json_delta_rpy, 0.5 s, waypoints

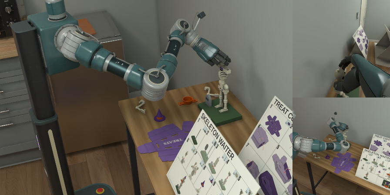R 639 -332 1093, 68 -3 -73, -6 -100 -2, 49, tips 15 15 125, 24 79 125, 7 78 126, -10 41 65, -21 40 59. Base. Camera -353 -1643 1903, 36 78 -51, 88 -47 -8

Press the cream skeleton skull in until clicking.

{"arm": {"position": {"x": -25.5, "y": -0.5, "z": 35.9}, "rotation": {"roll": -2.6, "pitch": 5.2, "yaw": 6.6}, "grip": 0.21, "thumb": {"thumb_x": 0.1, "thumb_y": 14.9, "thumb_z": 0.1}, "index": {"index_x": 0.0, "index_y": -15.0, "index_z": 0.0}, "middle": {"middle_x": 0.0, "middle_y": -16.3, "middle_z": 0.1}, "ring": {"ring_x": 0.0, "ring_y": -1.0, "ring_z": 0.8}, "little": {"little_x": -0.1, "little_y": -1.0, "little_z": 0.9}}, "base": {"forward": 0.0, "left": -0.1, "turn_left": 0.0}}
